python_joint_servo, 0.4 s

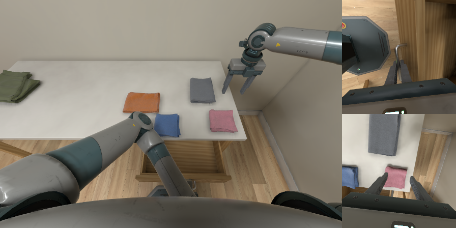R joints 96 50 -103 102 -88 81 53, 606 -312 1002, 0 0 -100, -3 -100 0, 80. L joints 53 -11 -132 121 31 -102 57, 207 -64 725, 34 0 -94, 94 0 34, 12. Torso joints 775. Base. Head 0 55. Camera 128 -2 1489, 57 0 -82, 0 -100 0
right.servo_j([1.673, 0.881, -1.791, 1.784, -1.540, 1.418, 0.927])
right.gripper.move(0.080)
left.servo_j([0.918, -0.192, -2.306, 2.109, 0.542, -1.786, 1.003])
left.gripper.move(0.012)
torso.move(0.775)
base.move(0.000, 0.000, 0.000)
head.move(0.000, 0.960)

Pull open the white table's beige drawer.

right.servo_j([1.673, 0.882, -1.790, 1.785, -1.540, 1.418, 0.927])
left.servo_j([0.890, -0.208, -2.316, 2.112, 0.542, -1.806, 1.014])
left.gripper.move(0.000)
head.move(0.000, 0.959)
